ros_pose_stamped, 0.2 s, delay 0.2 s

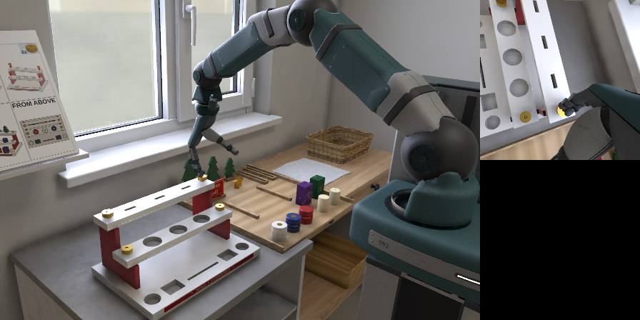R 3 -572 1029, -35 47 -81, 46 -67 -59, 96, tips 15 -12 123, 24 105 124, 7 104 126. Base. Camera 763 197 1439, -70 -63 -35, -68 73 3
pose: {position: {x: 0.0029, y: -0.5723, z: 1.0294}, orientation: {x: -0.907, y: -0.285, z: 0.100, w: 0.292}}
gripper: {position: 0.0960}
thumb: {thumb_x: 0.0148, thumb_y: -0.0119, thumb_z: 0.1230}
index: {index_x: 0.0242, index_y: 0.1053, index_z: 0.1244}
middle: {middle_x: 0.0068, middle_y: 0.1039, middle_z: 0.1257}
base: {forward: 0.0000, left: 0.0000, turn_left: 0.000}

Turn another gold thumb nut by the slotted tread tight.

pose: {position: {x: 0.0386, y: -0.5642, z: 1.0221}, orientation: {x: -0.938, y: 0.151, z: -0.050, w: 0.309}}
thumb: {thumb_x: 0.0148, thumb_y: -0.0122, thumb_z: 0.1235}
index: {index_x: 0.0242, index_y: 0.1076, index_z: 0.1227}
middle: {middle_x: 0.0061, middle_y: 0.1118, middle_z: 0.1247}
